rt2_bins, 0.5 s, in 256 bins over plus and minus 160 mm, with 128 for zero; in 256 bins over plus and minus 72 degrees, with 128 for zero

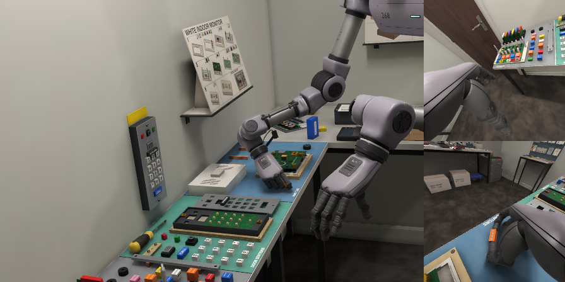R 362 -239 2, -44 3 -90, 22 97 -7, 13, tips 15 26 108, 22 64 110, 5 43 68, -11 41 61, -27 38 55. L 593 425 223, 0 0 -100, -100 0 0, 96, tips 15 12 123, 26 -105 124, 5 -106 125, -16 -106 122, -40 -102 103. Base. Camera 1113 1197 706, -31 -90 -30, -93 36 -11

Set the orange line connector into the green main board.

0 128 128 128 128 128 127 217 128 125 129 128 130 129 128 128 128 128 128 128 128 128 128 128 128 128 128 128 128 0 128 128 128 128 128 128 128 128 128 128 128 128 128 128 128 128 128 128
